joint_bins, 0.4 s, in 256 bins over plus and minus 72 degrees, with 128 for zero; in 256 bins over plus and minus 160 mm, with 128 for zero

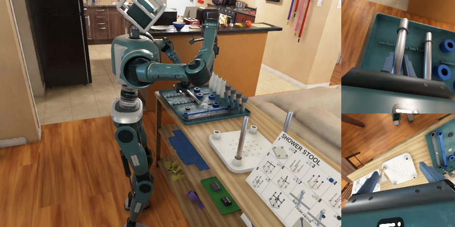R joints 104 43 -68 109 -69 115 -107, 376 -178 479, 0 0 -100, 0 100 0, 110. L joints 74 58 -120 98 54 -90 -20, 340 464 76, -18 66 -73, 97 25 -2, 24. Torso joints 494. Base. Camera 65 -1410 909, 10 87 -48, 99 -9 4

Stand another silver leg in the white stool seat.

128 128 128 128 128 128 128 255 132 124 142 139 145 130 121 0 128 128 128 128
